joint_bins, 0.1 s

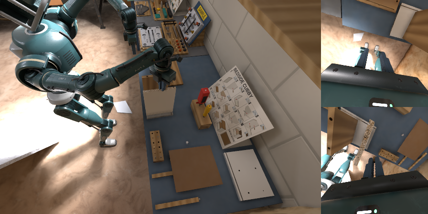R joints 106 33 -89 48 92 -107 -24, 591 -325 1158, -1 -2 -100, 64 -77 1, 6. L joints 126 12 -120 85 -51 76 -121, 471 36 1111, -1 1 -100, 3 -100 -1, 34. Torso joints 432. Base. Camera 508 -777 1712, 9 53 -85, 99 -15 1

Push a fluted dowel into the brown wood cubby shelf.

127 116 130 121 127 128 133 0 128 128 128 128 128 128 128 78 128 128 128 128
